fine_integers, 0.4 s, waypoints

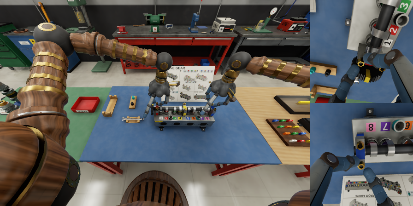R 627 -285 180, 0 0 -100, 62 79 0, 18, tips 0 -19 178, 143 0 160, 0 19 178, -145 0 159. L 567 78 178, -1 9 -100, -38 -92 -8, 18, tips 0 19 178, 136 0 165, 0 -19 178, -137 0 165. Base. Head 10 48. Camera 114 12 689, 65 12 -75, 18 -98 0
62741,-28460,17988,-10219,-29653,-40,1784,0,-1857,17827,14305,1,16001,-2,1887,17845,-14477,3,15877,56669,7813,17834,-29962,5961,448,1764,0,1851,17831,13640,-7,16539,45,-1873,17840,-13698,-12,16532,0,0,0,1762,8409

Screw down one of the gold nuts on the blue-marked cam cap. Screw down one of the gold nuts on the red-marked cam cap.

62742,-28491,17873,-6257,-30718,-42,1835,0,-1827,17834,14507,1,15818,17,1861,17849,-14661,3,15678,56635,7842,17803,-30072,5737,438,1849,0,1837,17824,14366,-7,15993,-42,-1932,17860,-14449,-12,15935,0,0,-3,1756,8409
